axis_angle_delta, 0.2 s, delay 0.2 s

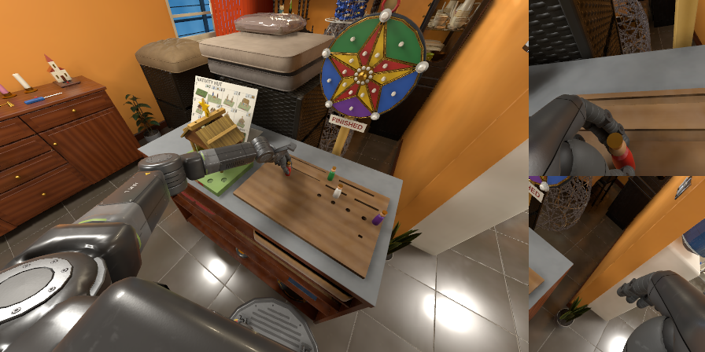R 382 -398 461, 0 0 -100, 98 -17 0, 96, tips 15 -12 123, 21 106 124, 4 106 125, -13 107 122, -28 104 102. L 637 124 53, 5 -41 -91, -99 -12 0, 19, tips 15 -29 125, 24 -63 126, 7 -64 126, -10 -41 66, -21 -39 59. Base. Head 20 46. Camera 74 26 607, 64 24 -73, 34 -94 -1

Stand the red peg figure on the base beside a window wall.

right position: 0.0 0.0 0.0
left position: 0.0 0.0 0.0; gripper: 0.2; thumb: 0.1 -1.3 -0.4; index: -0.1 0.4 -0.1; middle: 0.0 0.6 -0.2; ring: 0.0 0.0 -0.3; little: 0.0 0.0 -0.2
head: -0.1 -0.1
